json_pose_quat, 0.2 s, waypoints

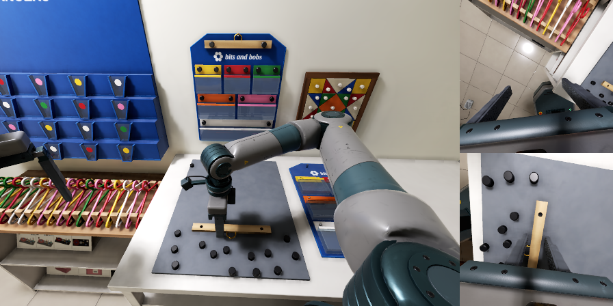R 445 -239 822, 0 0 -100, 79 -61 0, 42. L 608 156 1018, 0 0 -100, 0 -100 0, 128. Base. Head -35 33. Camera 128 -52 1344, 69 -48 -55, -57 -82 0
{"right": {"position": [0.445, -0.239, 0.822], "rotation": [0.002, 0.897, 0.443, 0.000], "gripper": 0.042}, "left": {"position": [0.608, 0.156, 1.018], "rotation": [0.001, -1.000, -0.001, 0.001], "gripper": 0.128}, "base": [0.000, 0.000, 0.000], "head": [-0.611, 0.575]}

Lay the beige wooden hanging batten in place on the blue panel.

{"right": {"position": [0.446, -0.239, 0.822], "rotation": [0.001, 0.897, 0.443, -0.001], "gripper": 0.019}, "left": {"rotation": [0.000, -1.000, -0.001, 0.000]}, "head": [-0.609, 0.576]}
